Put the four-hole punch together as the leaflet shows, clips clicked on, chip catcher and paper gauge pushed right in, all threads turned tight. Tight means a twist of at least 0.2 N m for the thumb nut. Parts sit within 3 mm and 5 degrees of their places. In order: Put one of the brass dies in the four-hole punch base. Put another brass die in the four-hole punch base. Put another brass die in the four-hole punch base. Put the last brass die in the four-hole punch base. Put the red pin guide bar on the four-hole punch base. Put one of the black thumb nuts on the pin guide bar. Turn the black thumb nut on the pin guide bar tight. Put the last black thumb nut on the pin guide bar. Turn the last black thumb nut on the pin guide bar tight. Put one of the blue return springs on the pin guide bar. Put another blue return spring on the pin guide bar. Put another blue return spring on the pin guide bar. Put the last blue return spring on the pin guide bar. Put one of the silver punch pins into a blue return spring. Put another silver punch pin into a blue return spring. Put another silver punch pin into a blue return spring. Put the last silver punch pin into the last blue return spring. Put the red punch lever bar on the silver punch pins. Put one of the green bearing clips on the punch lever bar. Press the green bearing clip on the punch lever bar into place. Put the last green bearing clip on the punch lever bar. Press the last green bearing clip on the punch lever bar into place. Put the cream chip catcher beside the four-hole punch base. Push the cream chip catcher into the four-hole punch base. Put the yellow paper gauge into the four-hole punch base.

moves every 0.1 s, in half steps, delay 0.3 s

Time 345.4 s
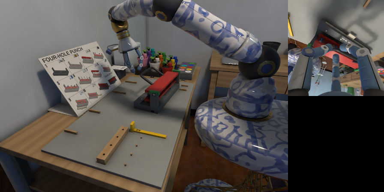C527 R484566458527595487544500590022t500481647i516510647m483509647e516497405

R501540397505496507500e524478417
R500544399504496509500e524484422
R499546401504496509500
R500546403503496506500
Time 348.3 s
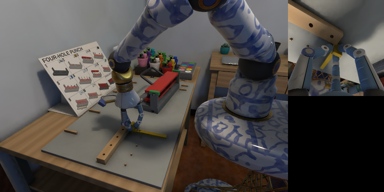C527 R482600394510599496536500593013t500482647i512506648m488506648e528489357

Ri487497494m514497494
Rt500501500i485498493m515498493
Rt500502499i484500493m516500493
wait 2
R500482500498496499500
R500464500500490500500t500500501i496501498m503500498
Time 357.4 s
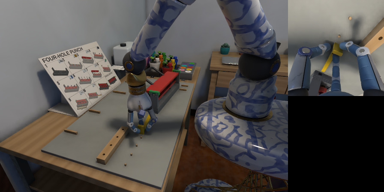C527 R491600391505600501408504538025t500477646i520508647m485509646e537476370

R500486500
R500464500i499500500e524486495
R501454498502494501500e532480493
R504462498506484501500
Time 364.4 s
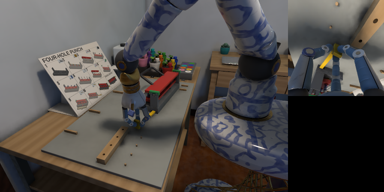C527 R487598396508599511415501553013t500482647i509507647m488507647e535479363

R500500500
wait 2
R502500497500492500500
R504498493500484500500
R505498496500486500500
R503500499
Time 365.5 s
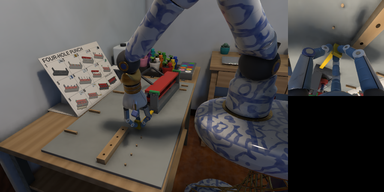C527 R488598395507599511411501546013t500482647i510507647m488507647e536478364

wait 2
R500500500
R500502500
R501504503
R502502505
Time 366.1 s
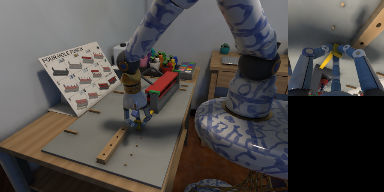C527 R488598395507599511411501546013t500482647i510507647m488507647e536479364

R502502505
R502502505
R502502505
R503500506
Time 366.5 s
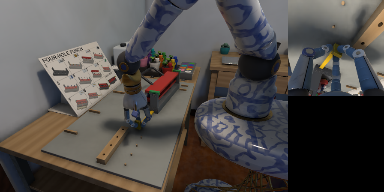C527 R488599396507599511411501546013t500482647i510507647m488507647e535479364

R505500507i498496499
R506500510i496495498
R507498513i493494497
R507498513500500500500i487496495m509499496
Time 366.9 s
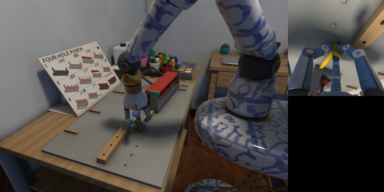C527 R489599397507599511411501546012t500482647i511507647m489506647e535479365

R506500510t500501499i483499493
Ri481502493m507499497
hold
hold
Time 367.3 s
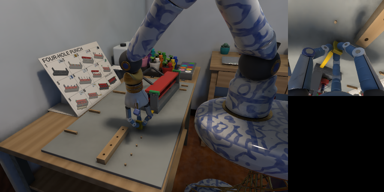C527 R489599399507599511411501546012t500482647i516503649m494505645e535478366

R501496510t500505498i486496494m504495497
R501494514t500511495i479492488m512491492
R507496520t500516492i472489483m518488487
R515498527m518491488
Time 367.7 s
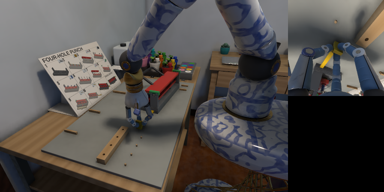C527 R489599399507599511411501546012t500483646i515504649m494506646e535478366

R521500537m516493489
R525500546t500513494m515494490
R525500549505500496500t500511494i467491482m511496492
R527502550510500494500i466491482m510493491
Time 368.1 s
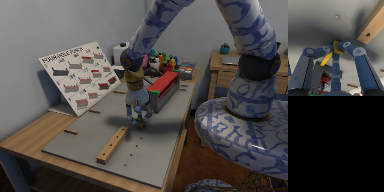C527 R490598401506599511411501546008t500486645i518503649m497502644e536477368

R527502550514500492500
R526500547517500491500
R525502544517502491500m510493492
R524502539514502492500e489516482
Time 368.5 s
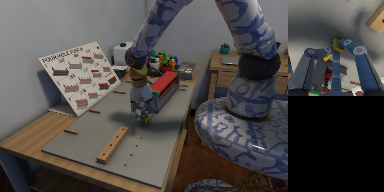C527 R494598409508599514411501545006t500490644i522501649m500501642e536476371

R521502535e492512491
R521502532e493506501
R517502526e494504503
R516502521
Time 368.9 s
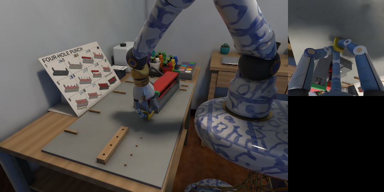C527 R497598416512597522411501546007t500489644i523501649m500501642e535478368

R512502516
hold
R508502509
hold
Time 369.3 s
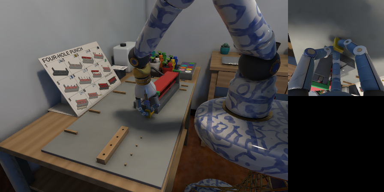C527 R499598419512597522411501546007t500489644i523501649m500501642e534478369

hold
R510502510
R511502513
hold
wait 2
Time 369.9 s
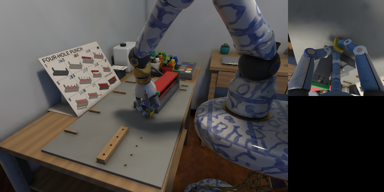C527 R499598420512597522411501546007t500489644i523501649m500501642e534478369

R505496503t500506496i469490484m507495494
R502488497t500495500i483497491m493503500
R498468492t500483503i501507497m478512504
R494444485t500480502i508511497m473516504
R489422482500500500500t500482502i511513499m477513504
R489414482497500501500t500492500i507512500
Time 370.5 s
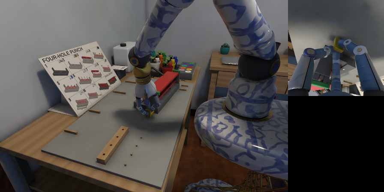C527 R499597419513597522411501546009t500487644i523501649m499501642e535478369

R491406483491500504500t500498500m495503500
R494406490484500507500i499504500
R498408496478500511500e565458548
R498418499474500513500e562466549
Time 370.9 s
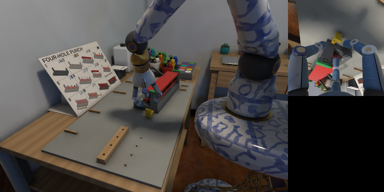C527 R497582416512597522411501546049t500466647i530513646m473516646e544471369

R500434500477500512500
R501454503483500509500
R500476500491500504500
R498492499
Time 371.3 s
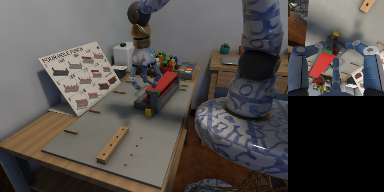C527 R496562414503600506411500546051t500467647i529517646m471517646e561461380

hold
R500500500
R502500504500502500500t500503500i499499500m502499500
R511502525497508501500t500505500i497498500m503498500
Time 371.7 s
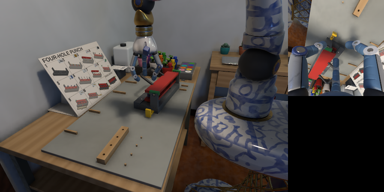C527 R496557414500600500411500546051t500467647i529517646m471517646e563460382

R520504550495516502500t500505500m503498500
R530504577494526503500t500505500i497498500m503498500
R536506591492530502500t500505500i497498500m503498500
R538506600492532502500t500505500i497498500m503498500
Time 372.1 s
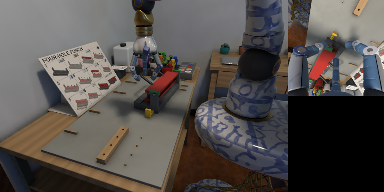C527 R497558416500600500412500548047t500469647i528516646m473516646e563460383

R538506600492532502500t500505500i497498500m503498500
R538508600492534502500t500505500i497498500m503498500
R536508599490532501500t500505500i497498500m503498500e445522536
R536510599490532501500t500505500i497498500m503498500e440528544
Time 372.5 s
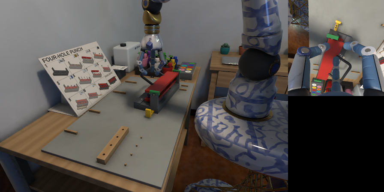C527 R504559434497600494423502564037t500476647i524514646m476514646e560461388

R537512601491532500500t500505500i497498500m503498500
R538514600491532500500t500505500i497498500m503498500
R539516598491532500500t500505500i497498500m504498500
R539520598491532500500t500505500i497498500
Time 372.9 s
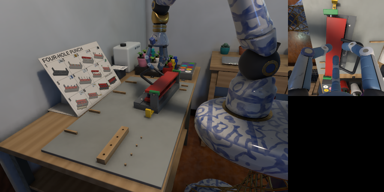C527 R512561454494599487441507580028t500482647i521512646m479512646e549465396

R537522597489532499500t500504500i497498500m504498500
R535526596489532499500i497498500m504498500e476558592
R535530596489530499500i496498500e485562592
R536536591490528497500m504498500e495566594
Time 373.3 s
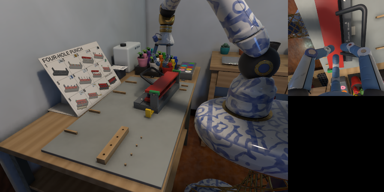C527 R521564475491598481461514591018t500488647i518510646m483509646e540474412

R534540586492528498500i496498500m504498500e506566591
R527538570494524499500i496498500
R520530550496516500500m504498500
R510518526498508499500i496498500
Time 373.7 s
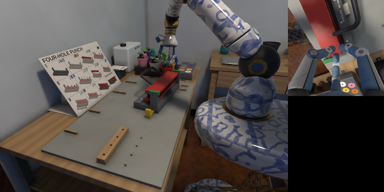C527 R528570495488596475482523596011t500490647i514508646m487507646e537487432

R502506508t500504498i496498498m505497498
Rt500501500i499500500m501499500
Rt500499500i499500500
R500502500t500499501i500500501
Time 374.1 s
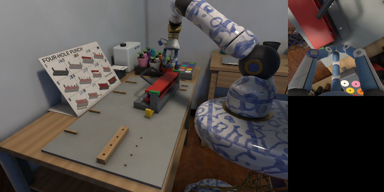C527 R533577506486595472494527596004t500490647i510505646m492505646e539497445

R504512498
R506524494
R505528496
R502526497
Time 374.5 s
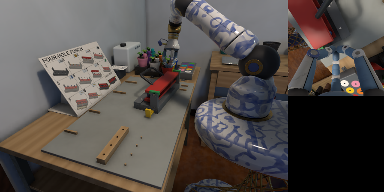C527 R533577506486595473494527596003t500491647i508505646m492504646e539497445

R498518495
R495508493
R496502491
R496500491
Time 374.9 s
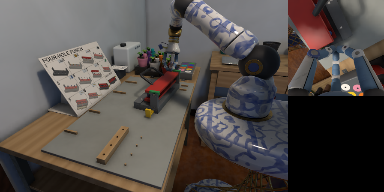C527 R534582505486595473494527596003t500491647i508505646m492504646e539498445

R497500494
R497500494t500499500
hold
Rt500498500
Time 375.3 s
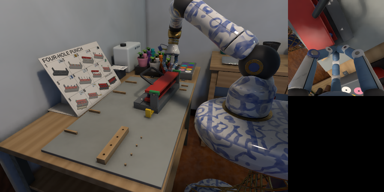C527 R533584504486595473494527596002t500492647i508505646m492505646e538497443

hold
Rt500498501
R500498500t500494501i503501500m497502500
R502498508t500488501i507504500m492505500
R506496515t500480500i512507500m488507500
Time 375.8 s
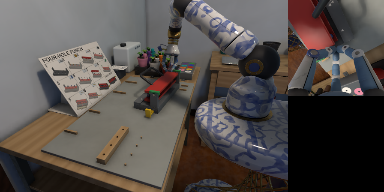C527 R533584503486595473494527596002t500491646i508505646m492504646e537497443

R507488520t500475499i515509500m485509500
R506476522t500474498i515509500m485508500
R508454523t500480498m490506500
R511434522t500497500e515492506
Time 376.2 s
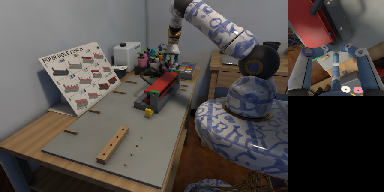C527 R533583505486595473494527596023t500478646i516509646m484509646e538498444

R516418529506502497500t500507502
R519416536514500492500t500510502
R521430540523500488500
R520450539528500486500
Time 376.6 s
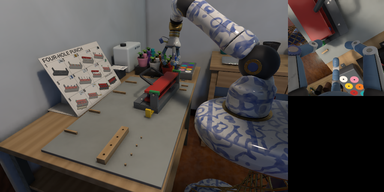C527 R536570511487596474495525597054t500460645i528517646m472516646e542497447

R517468535529500484500
R514478528527500485500
R509488517517500491500
hold
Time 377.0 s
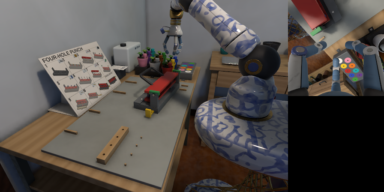C527 R540559518495599490497510599050t500467646i529517646m472516646e543493444

R502500501503500499500
R500500500
hold
R498500496500496500500t500502500i498499500m502499500
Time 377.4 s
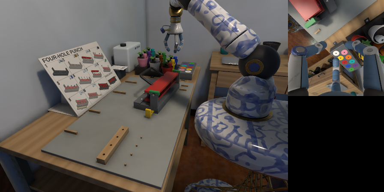C527 R542557522500600499497501600050t500467646i529517646m472516646e541491441

R487506474501484498500t500504500i496498500m504498500
R474512449504468498500
R461514423505452496500t500504500i496498500m504498500e473460418
R454514410506442494500t500504500i496498500m504498500e478456405
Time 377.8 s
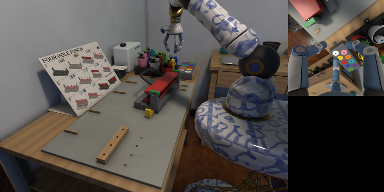C527 R541558520501600500492500600047t500469646i527516646m473516646e540489438

R449514402507438492500t500504500i496498500m504498500e489454402
R450514401505438491500t500504500i496498500m504498500e500456406
R450514401504436489500t500504500i496498500m504497500
R450512401504436489500t500504500i497497500m504497500
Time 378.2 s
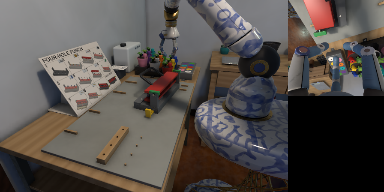C527 R533561505503600505460496591038t500473646i523514646m477514646e536483425

R451512403504438489500t500504500i496497500m504497500
R451514403502438488500t500504500m504498500
R449514402501438487500t500504500i496498500m504498500e518484436
R449516402502438485500t500504500i496498500m504498500
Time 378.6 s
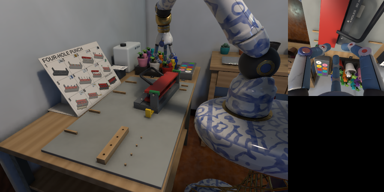C527 R522563485506599512423497564028t500478646i519511646m482511646e538474406

R451518403502440485500t500504500i496498500m504498500
R451518403502440485500t500504500i496498500m504497500
R450520405500440484500t500504500i496498500m504497500
R450524405499440481500t500504500i496498500m504497500
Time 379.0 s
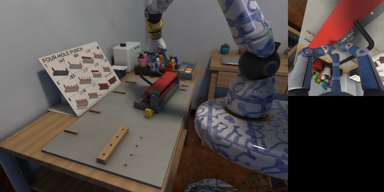C527 R511567464510598518403505523018t500483646i515509646m486508647e542469392

R454528407499442481500t500504500i496497500e490510457
R456530411498444483500t500501500i498499499m502499499e485514457
R462528425499454486500t500506497i492495495m509495495
R470522447500466488500t500501500i498499499m502499499
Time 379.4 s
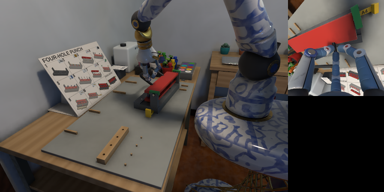C527 R501571444513596523404518480008t500488646i511506647m490505647e543469382

R484514471499480493500t500506498i492495496m508496496
Rt500506497i492496496m508496495
R500500500t500510494i486492491m514492491
Rt500499501i501501501m500501501
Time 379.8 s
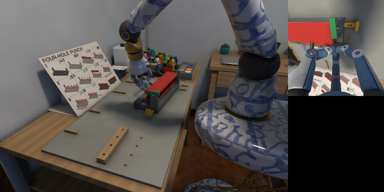C527 R493577430515595528417527452001t500490646i508504645m494503645e540472375

R500502500t500500501i499500500m502500500
R499512502t500501500m501500499
R498524503t500500501i501501501m498501501
R498530503
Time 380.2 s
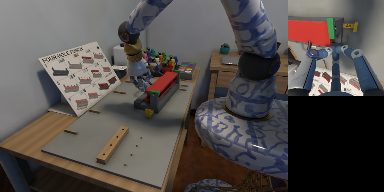C527 R493577430515595528417528451000t500491646i507503645m494503646e540472374

R501526503m499501501
R504516505
R503508506
R504504509
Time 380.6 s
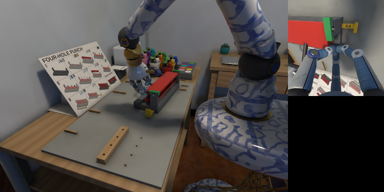C527 R493582430515595528417528451002t500491647i508504646m492504647e537474375

R504500509
R503498506
R503500506t500499500
hold
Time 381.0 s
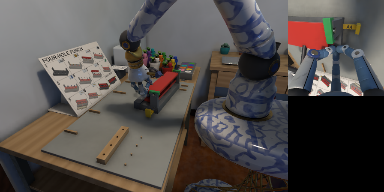C527 R494584432515595528417528451002t500491647i508505646m492505647e536475375

R501500503t500498500
hold
hold
R498500496t500498501
R496498491
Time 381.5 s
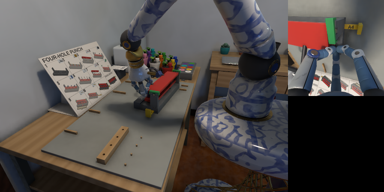C527 R494584433515595528417527451002t500492646i508505646m492505647e536475376

R492496486
R487492483t500501500
R481488480t500501500
R480484479
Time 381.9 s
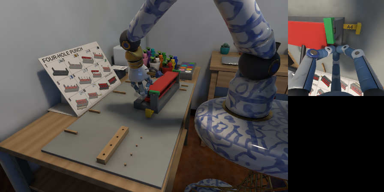C527 R493584431515595528417527451003t500490647i508505646m492505647e536475375

R487488486
hold
hold
hold
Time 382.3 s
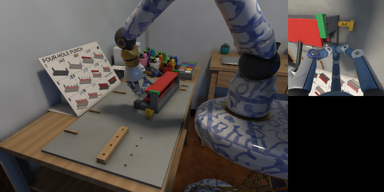C527 R490581427515595528417527451003t500491647i508505646m492505647e536475374

R495474493t500495500i505503500m495503500
R491446483499500502500t500489500i510506500m490505500
R487422474496500502500t500484500i514508500m486508500e538474498
R482412467491500504500t500482500i516509500m484509500e541472505
R477420459479500509500t500486500i513507500m487507500e540472518
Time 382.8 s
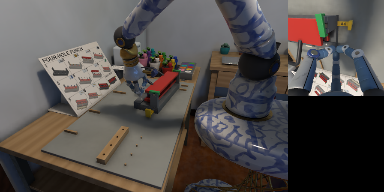C527 R489577426515595528417527451007t500488647i510506646m490506647e539473374

R476440457471500516500m492505500
R479464460465502517500
R482480467469500515500
R490492481481500510500
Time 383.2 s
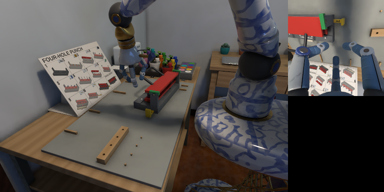C527 R485563420511597521416520449042t500470647i525514646m475514647e546468375

hold
hold
hold
hold
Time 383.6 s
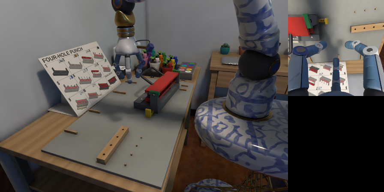C527 R481557413501600501415501447050t500467647i529516646m472517647e550465380

R500498500
hold
hold
hold
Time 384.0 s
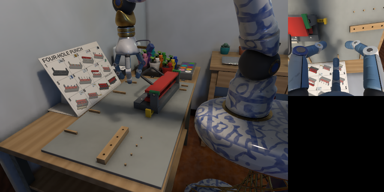C527 R481557412500600500415500447050t500467647i529516646m472517647e550465381

hold
hold
hold
hold
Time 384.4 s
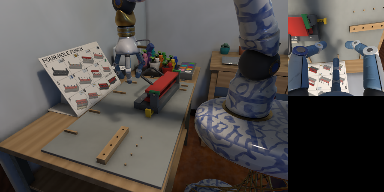C527 R481557412500600500415500447050t500467647i529516646m472517647e551465381

done
